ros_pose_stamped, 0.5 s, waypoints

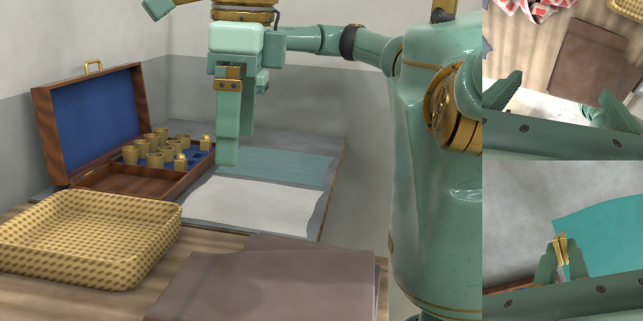R 491 -462 95, -5 -21 -98, -98 18 1, 16. L 396 385 259, 0 0 -100, 0 -100 0, 110. Base. Camera 317 954 411, 12 -95 -29, -99 -14 5
right_pose: {position: {x: 0.4914, y: -0.4619, z: 0.0945}, orientation: {x: 0.636, y: -0.764, z: 0.066, w: 0.086}}
right_gripper: {position: 0.0157}
left_pose: {position: {x: 0.3963, y: 0.3854, z: 0.2592}, orientation: {x: -1.000, y: 0.000, z: 0.000, w: 0.000}}
left_gripper: {position: 0.1100}
base: {forward: 0.0000, left: 0.0000, turn_left: 0.000}

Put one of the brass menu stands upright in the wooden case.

right_pose: {position: {x: 0.5629, y: -0.3225, z: 0.0901}, orientation: {x: 0.664, y: -0.741, z: 0.068, w: 0.079}}
right_gripper: {position: 0.0098}
left_pose: {position: {x: 0.3962, y: 0.3857, z: 0.2592}, orientation: {x: -1.000, y: 0.000, z: 0.000, w: 0.000}}
base: {forward: 0.0000, left: 0.0001, turn_left: 0.000}
